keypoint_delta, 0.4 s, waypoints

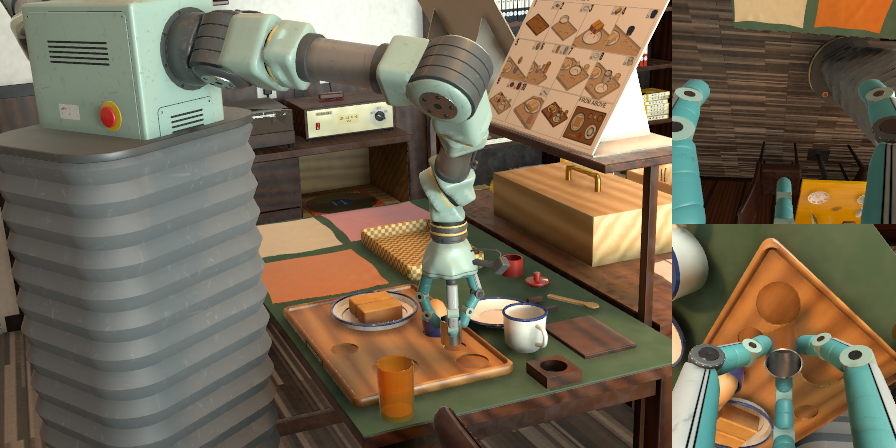R 153 624 1405, 0 100 1, -89 0 -46, 29, tips 0 -22 146, 19 11 146, -21 12 146. L -403 218 2016, 0 100 0, 79 0 -61, 142, tips 0 82 147, 71 -41 147, -71 -41 147. Base. Camera 702, -2 30 95, 100 6 0

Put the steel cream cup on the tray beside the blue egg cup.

R510511542487499492514499506t500507497i490495496m511494495 L500500500 B500500500
